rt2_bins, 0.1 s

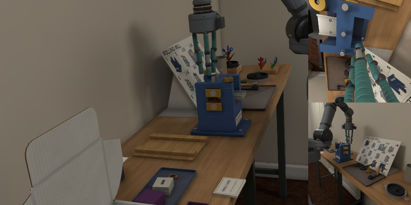R 490 54 200, -1 1 -100, 61 79 0, 35. Base. Camera 82 1393 511, 41 -87 -28, -91 -39 -12

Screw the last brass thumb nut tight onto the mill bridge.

0 128 128 128 128 128 129 213 128 128 128
